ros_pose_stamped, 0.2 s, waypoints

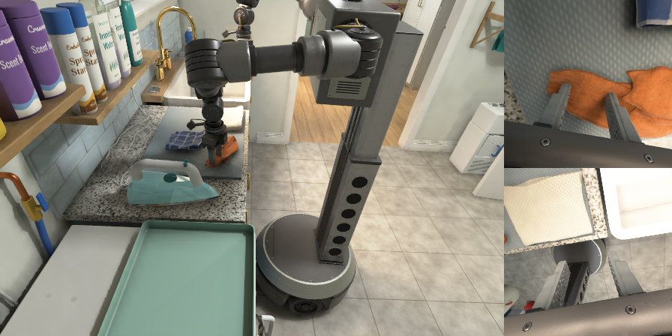R 406 -334 227, 0 17 -99, 5 -98 -17, 50. L 461 137 30, -1 -3 -100, -29 -96 4, 45. Base. Camera 300 1041 681, 2 -80 -61, -100 -6 5
right_pose: {position: {x: 0.4063, y: -0.3336, z: 0.2270}, orientation: {x: -0.996, y: -0.023, z: 0.000, w: 0.086}}
right_gripper: {position: 0.0503}
left_pose: {position: {x: 0.4614, y: 0.1368, z: 0.0304}, orientation: {x: 0.989, y: -0.149, z: -0.002, w: 0.018}}
left_gripper: {position: 0.0454}
base: {forward: 0.0000, left: 0.0000, turn_left: 0.000}

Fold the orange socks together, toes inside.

right_pose: {position: {x: 0.4064, y: -0.3340, z: 0.2274}, orientation: {x: -0.996, y: -0.023, z: 0.000, w: 0.086}}
left_pose: {position: {x: 0.4602, y: 0.1375, z: 0.0290}, orientation: {x: 0.989, y: -0.148, z: -0.002, w: 0.018}}
left_gripper: {position: 0.0455}
